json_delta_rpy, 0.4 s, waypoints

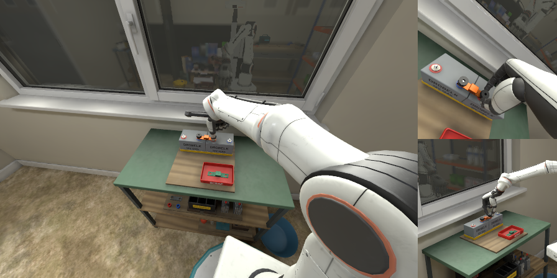R 538 400 143, 0 0 -100, 96 30 0, 10, tips 20 45 176, 22 89 178, 10 63 99, -14 58 89, -30 58 80. Camera 17 192 644, 66 30 -69, 41 -91 0

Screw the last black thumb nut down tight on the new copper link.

{"arm": {"position": {"x": -1.0, "y": 0.9, "z": 0.4}, "rotation": {"roll": 0.0, "pitch": 0.1, "yaw": 0.0}, "grip": 0.12, "thumb": {"thumb_x": 1.5, "thumb_y": -3.5, "thumb_z": -0.4}, "index": {"index_x": 0.0, "index_y": 5.0, "index_z": 0.0}, "middle": {"middle_x": 0.0, "middle_y": -0.5, "middle_z": 1.0}, "ring": {"ring_x": 0.0, "ring_y": 0.0, "ring_z": 0.5}, "little": {"little_x": 0.4, "little_y": 0.0, "little_z": 0.2}}}
